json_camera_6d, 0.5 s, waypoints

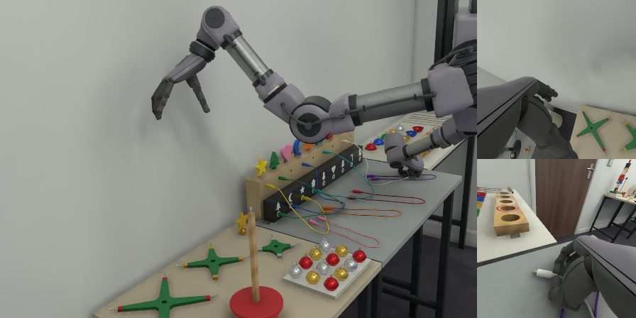R 685 61 2106, -1 69 72, 99 -8 8, 0, tips 17 35 107, 21 52 108, 5 43 71, -11 40 63, -27 38 57. L -137 -118 1270, 9 97 24, 98 -13 16, 96, tips 15 12 123, 26 -105 124, 5 -106 125, -16 -106 122, -40 -102 103. Base. Camera 806, -6 -94 -34
{"right": {"position": [0.685, 0.061, 2.106], "rotation": [-0.112, -0.716, 0.689, 0.994, -0.077, 0.082], "gripper": 0.000, "thumb": [0.017, 0.035, 0.107], "index": [0.021, 0.052, 0.108], "middle": [0.005, 0.043, 0.071], "ring": [-0.011, 0.040, 0.063], "little": [-0.027, 0.038, 0.057]}, "left": {"position": [-0.137, -0.118, 1.270], "rotation": [-0.184, -0.220, 0.958, 0.979, -0.128, 0.159], "gripper": 0.096, "thumb": [0.015, 0.012, 0.123], "index": [0.026, -0.105, 0.124], "middle": [0.005, -0.106, 0.125], "ring": [-0.016, -0.106, 0.122], "little": [-0.040, -0.102, 0.103]}, "base": [0.000, 0.000, 0.000]}

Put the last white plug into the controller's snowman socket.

{"right": {"position": [0.683, 0.040, 2.095], "rotation": [-0.124, -0.710, 0.694, 0.992, -0.084, 0.091], "gripper": 0.000, "thumb": [0.017, 0.044, 0.105], "index": [0.021, 0.045, 0.105], "middle": [0.005, 0.044, 0.065], "ring": [-0.011, 0.040, 0.058], "little": [-0.027, 0.038, 0.054]}, "left": {"position": [-0.137, -0.117, 1.269], "rotation": [-0.184, -0.219, 0.958, 0.979, -0.128, 0.159], "gripper": 0.096, "thumb": [0.015, 0.012, 0.123], "index": [0.026, -0.105, 0.124], "middle": [0.005, -0.106, 0.125], "ring": [-0.016, -0.106, 0.122], "little": [-0.040, -0.102, 0.103]}, "base": [0.000, 0.000, 0.000]}
